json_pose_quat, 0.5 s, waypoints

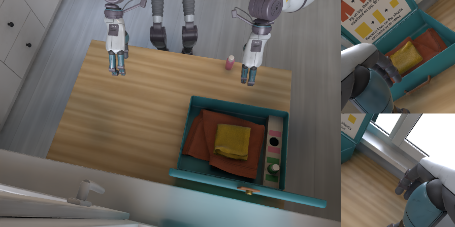R 657 -180 1008, 18 -2 -98, 98 -12 18, 65, tips 21 16 153, 30 101 155, 6 101 155. L 674 299 953, 3 9 -100, -98 19 -1, 57, tips 21 -19 153, 30 -97 155, 6 -97 155. Camera 1217 38 1873, -37 -4 -93, 0 100 -4
{"right": {"position": [0.657, -0.180, 1.008], "rotation": [0.069, 0.747, 0.659, 0.060], "gripper": 0.065, "thumb": [0.021, 0.016, 0.153], "index": [0.030, 0.101, 0.155], "middle": [0.006, 0.101, 0.155]}, "left": {"position": [0.674, 0.299, 0.953], "rotation": [0.040, -0.636, 0.770, 0.027], "gripper": 0.057, "thumb": [0.021, -0.019, 0.153], "index": [0.030, -0.097, 0.155], "middle": [0.006, -0.097, 0.155]}}

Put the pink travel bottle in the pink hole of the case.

{"right": {"position": [0.658, -0.180, 1.008], "thumb": [0.021, 0.015, 0.153]}, "left": {"position": [0.558, 0.270, 0.913], "rotation": [0.034, -0.658, 0.752, 0.029], "thumb": [0.021, -0.020, 0.153], "index": [0.030, -0.096, 0.155], "middle": [0.006, -0.097, 0.154]}}
